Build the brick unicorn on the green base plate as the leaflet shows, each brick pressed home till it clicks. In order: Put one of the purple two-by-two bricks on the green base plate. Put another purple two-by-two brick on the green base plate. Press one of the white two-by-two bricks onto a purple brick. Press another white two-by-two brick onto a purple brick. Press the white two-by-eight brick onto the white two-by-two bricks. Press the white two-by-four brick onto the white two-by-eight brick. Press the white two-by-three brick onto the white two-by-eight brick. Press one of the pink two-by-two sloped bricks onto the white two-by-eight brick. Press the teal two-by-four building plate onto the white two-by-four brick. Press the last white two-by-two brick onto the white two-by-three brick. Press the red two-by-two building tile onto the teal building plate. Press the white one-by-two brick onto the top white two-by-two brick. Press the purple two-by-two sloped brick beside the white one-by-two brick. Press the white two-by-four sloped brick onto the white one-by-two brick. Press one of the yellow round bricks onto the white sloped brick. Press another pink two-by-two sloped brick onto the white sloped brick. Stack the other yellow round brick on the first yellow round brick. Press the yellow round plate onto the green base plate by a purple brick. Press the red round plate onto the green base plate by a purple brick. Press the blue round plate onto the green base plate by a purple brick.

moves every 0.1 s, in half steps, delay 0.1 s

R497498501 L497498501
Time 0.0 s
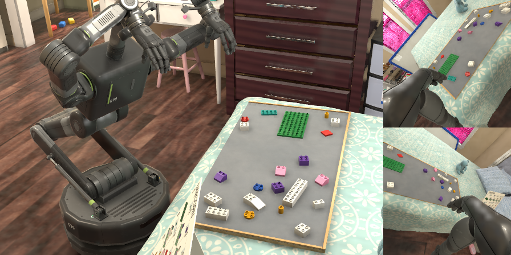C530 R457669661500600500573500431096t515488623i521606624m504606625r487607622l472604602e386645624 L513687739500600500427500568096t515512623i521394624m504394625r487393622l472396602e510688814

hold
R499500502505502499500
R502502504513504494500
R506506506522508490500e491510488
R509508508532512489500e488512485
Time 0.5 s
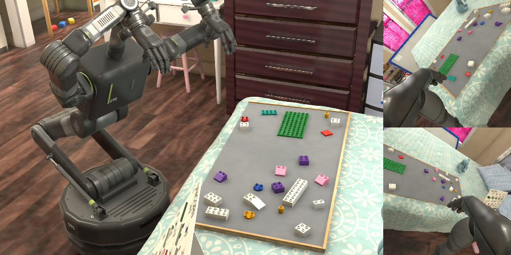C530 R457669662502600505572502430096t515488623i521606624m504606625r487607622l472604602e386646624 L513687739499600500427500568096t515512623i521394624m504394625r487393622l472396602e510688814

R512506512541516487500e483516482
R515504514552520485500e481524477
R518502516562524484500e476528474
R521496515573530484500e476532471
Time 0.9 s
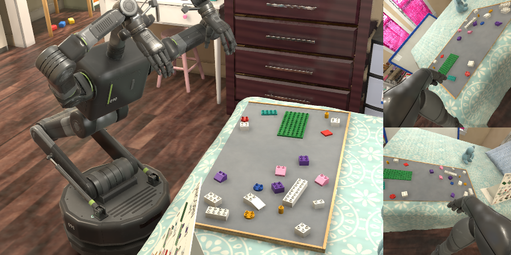C530 R461671665512594532564517426096t515488623i521606624m504606625r487607622l472604602e383649620 L513687739499600500427500568096t515512623i521394624m504394625r487393622l472396602e510688814

R521488515583538483500e469536470
R523476509591542485500e465538469
R525466501602548487500e460542469
R526454488613552492500e458546469
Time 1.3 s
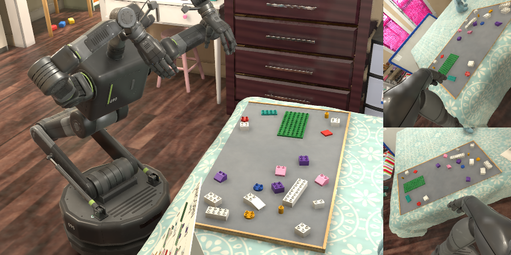C530 R466667669533562571550553431096t515488623i521606624m504606625r487607622l472604602e377655615 L513687739499600500427500568096t515512623i521394624m504394625r487393622l472396602e510688814

R524444472622556495500e453552469
R521436450629558499500e451554472
R520432425636558504500e446554477
R514434401641558507500
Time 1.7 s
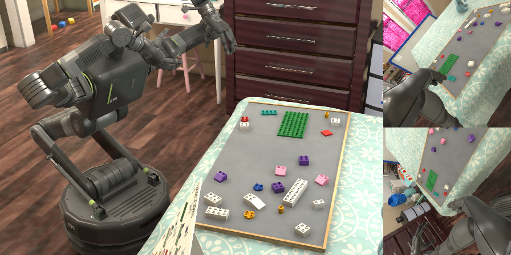C530 R473654664563498577532592477096t515488623i521606624m504606625r487607622l472604602e368664609 L513687739499600500427500568096t515512623i521394624m504394625r487393622l472396602e510688815

R509438374649556509500
R500448350655552508500
R488466328658550505500
R476484309661548502500
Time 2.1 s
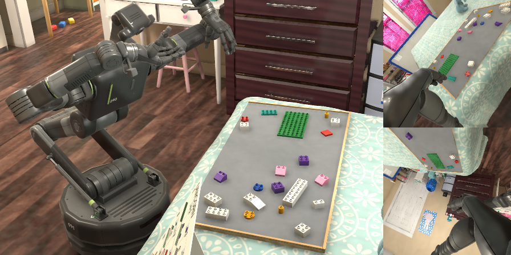C530 R476641637585451520532577555096t515488623i521606624m504606625r487607622l472604602e358675606 L513687739499600500427500568096t515512623i521394624m504394625r487393622l472396602e510688814

R460504300659544497500
R446522296655542487500
R431542294652542481500
R418558297648542473500
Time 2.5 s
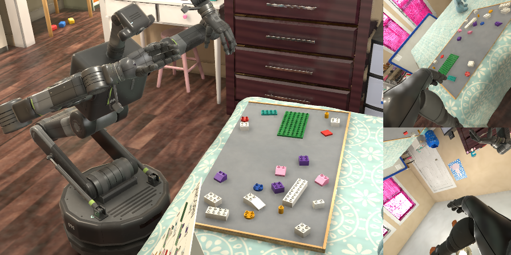C530 R469644596579467448554496584096t515488623i521606624m504606625r487607622l472604602e346684606 L513687739499600500427500568096t515512623i521394624m504394625r487393622l472396602e510688814

R405570311639544465500e452536513
R396582329626546460500e454530514
R389588348616546456500e457524516
R387594370603546455500e462520516
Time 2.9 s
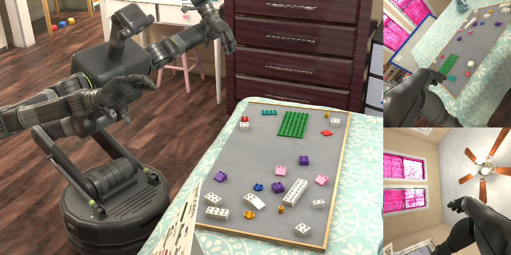C530 R450660559557516419561427529096t515488623i521606624m504606625r487607622l472604602e336691609 L513687739499600500427500568096t515512623i521394624m504394625r487393622l472396602e510688814

R387596389593546456500e466520517
R391594410579546459500e470518515
R397590427568544462500e474516515
R407580445556540466500
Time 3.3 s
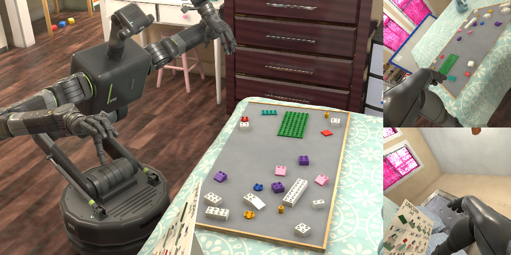C530 R429680538543550425537414464096t515488623i521606624m504606625r487607622l472604602e328695613 L513687739499600500427500568096t515512623i521394624m504394625r487393622l472396602e510688815

R421568461547536470500
R432558473538532476500 L499498502
R448544482528524482500
R462530489519516488500
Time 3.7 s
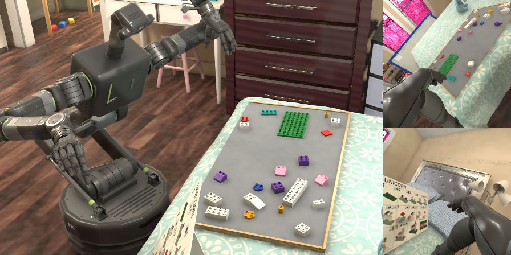C530 R414694531537564433509425434096t515488623i521606624m504606625r487607622l472604602e324697615 L513687739499600500427500568096t515512623i521394624m504394625r487393622l472396602e510688815

R479516496509510494500
R491504499504506498500
hold
hold
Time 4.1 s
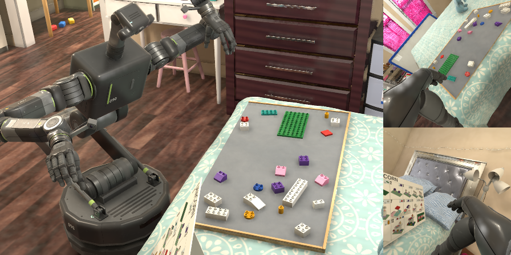C530 R410698530536567435502429429096t515488623i521606624m504606625r487607622l472604602e323698616 L513687739499600500427500568096t515512623i521394624m504394625r487393622l472396602e510688815

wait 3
R500494504
hold
R498494503
hold
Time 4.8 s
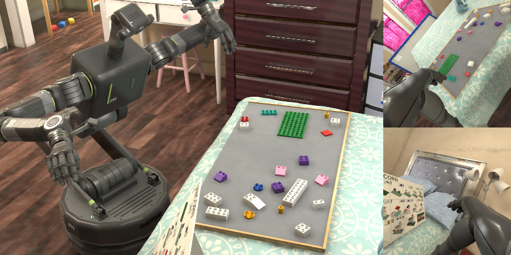C530 R410697530536567435502429429096t515488623i521606624m504606625r487607622l472604602e323698616 L513687739499600500427500568096t515512623i521394624m504394625r487393622l472396602e510688815

hold
R501498503500498500500
R507502511505494503500
R513508522511488505500
R522514532522480511500
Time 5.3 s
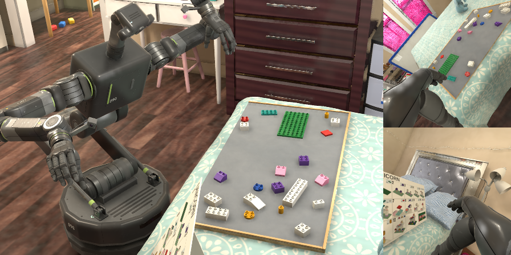C530 R411698531537568437504431428096t515488623i521606624m504606625r487607622l472604602e323698616 L513687739499600500427500568096t515512623i521394624m504394625r487393622l472396602e510688814

R526520537530470516500
R533522541536460525500
R535524542539454528500
R537522544537450535500e531474479
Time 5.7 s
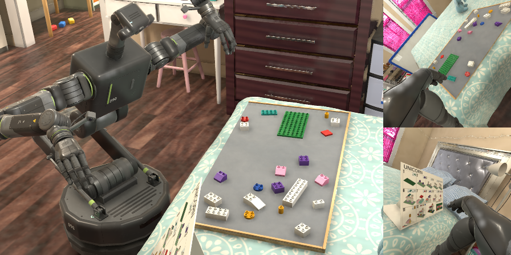C530 R416703539538583460527448419096t515488623i521606624m504606625r487607622l472604602e323697616 L513687739499600500427500568096t515512623i521394624m504394625r487393622l472396602e510688815

R537522544534448540500e543466475 Le496496502
R537522546529446544500e554460472 Le502502497
R539526547524448545500
R538524545517452541500
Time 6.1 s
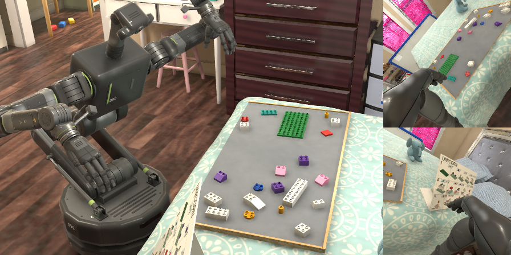C530 R422708548522597489564477426096t515488623i521606624m504606625r487607622l472604602e331691611 L513687739500600500427500568096t515512623i521394624m504394625r487393622l472396602e510688815

R535520542511458535500
R525516536506470525500
R518514528504480516500
R509508515
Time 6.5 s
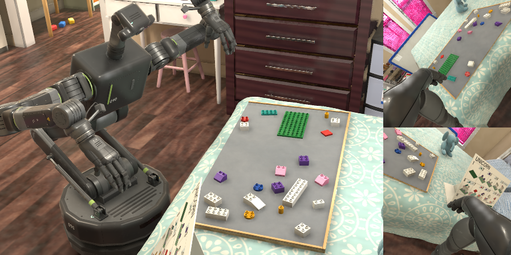C530 R428713555503600499583498444096t515488623i521606624m504606625r487607622l472604602e341687607 L513687739499600500427500568096t515512623i521394624m504394625r487393622l472396602e510688814

hold
R501498503499500502500
hold
hold
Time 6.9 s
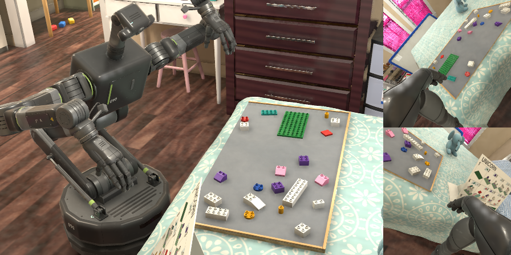C530 R429714557500600500584500446096t515488623i521606624m504606625r487607622l472604602e343686607 L513687739499600500427500568096t515512623i521394624m504394625r487393622l472396602e510688814

B503501504
B511504515
B523509532
B534514548
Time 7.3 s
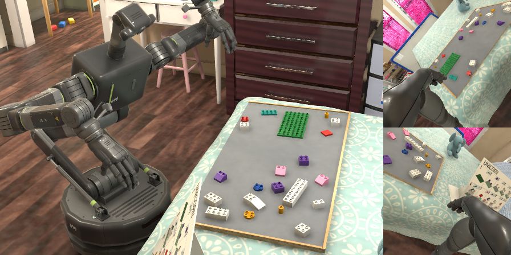C530 R436713557500600500586500448096t515488623i521606624m504606625r487607622l472604602e347686605 L515686741500600500425500566096t515512623i521394624m504394625r487393622l472396602e511688816

B543518560
R503498502500500500500 B549521568
B551522571
B550522570
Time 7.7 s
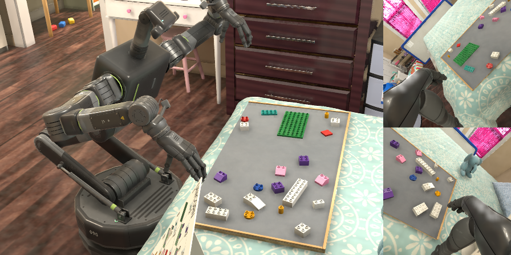C530 R488714562500600500593500464096t515488623i521606624m504606625r487607622l472604602e387686595 L533687757499600500415499552096t515512623i521394624m504394625r487393622l472396602e515688829

B546520565
B539516556
B528512541
B517507525
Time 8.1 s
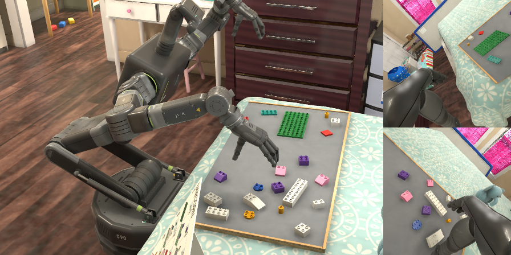C530 R537714577500600500598500481096t515488623i521606624m504606625r487607622l472604602e434686591 L548687777499600500407499536096t515512623i521394624m504394625r487393622l472396602e516688845

hold
hold
hold
hold
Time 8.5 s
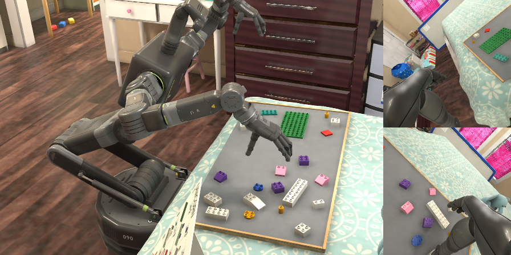C530 R543713580500600500599500484096t515488623i521606624m504606625r487607622l472604602e444686592 L548687781500600500406500534096t515512623i521394624m504394625r487393622l472396602e516688849

hold
hold
hold
hold
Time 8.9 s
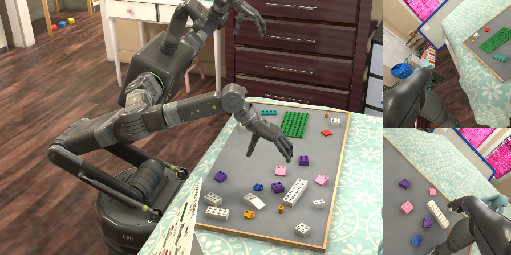C530 R544714580500600500599500484096t515488623i521606624m504606625r487607622l472604602e445686592 L549687780499600500406500534096t515512623i521394624m504394625r487393622l472396602e516688849

hold
Ri501500500r500495501
Rm501500500r500472499l501485506
Ri502500500m502500500r501440477l505454502
Rr502442452l507437477
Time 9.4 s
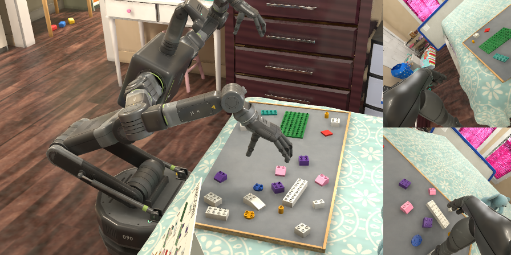C530 R544714580500600500599500484096t515488623i522606624m504606625r487597623l472601604e445686592 L549687780500600500406500534096t515512623i521394624m504394625r487393622l472396602e516688849

Rr505467448l506454454
Rr503493469l504482458
Rr500499492
Rr500500498l501500496
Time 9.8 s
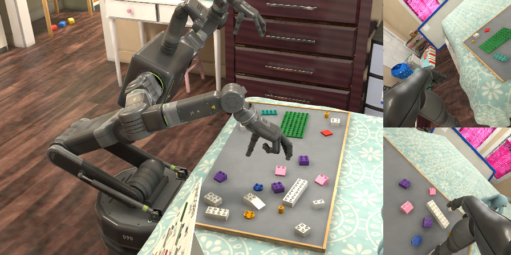C530 R544714580500600500599500484096t515488623i523606624m506606625r490540569l478538566e445686592 L549687780500600500406500534096t515512623i521394624m504394625r487393622l472396602e516688849

R502502501500498500500t500504501i501493501m500496500r499500498l500501498
R503510502500496500500t500510501i501487501m500490500
R510520504500490500500t500511501i500486501m500488500
R515530502500482500500t500513500i500488500m500488500
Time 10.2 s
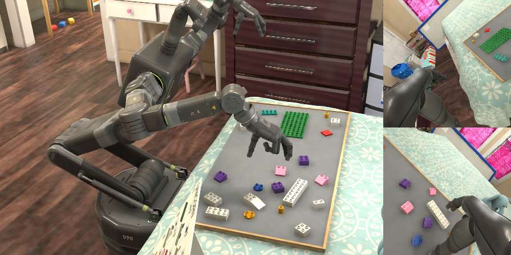C530 R544715580500600500599500485093t515492624i524598625m506602625r490540567l478539560e445687592 L549687780500600500406500534096t515512623i521394624m504394625r487393622l472396602e516688849

R521540504500474500500t500512500i500489500m500488500
R523552505500466500500t500513500i500489500m500488500
R523558505500462500500t500511500i500496500m500488500
R521558504501462498500t500505500i500495500m500495500
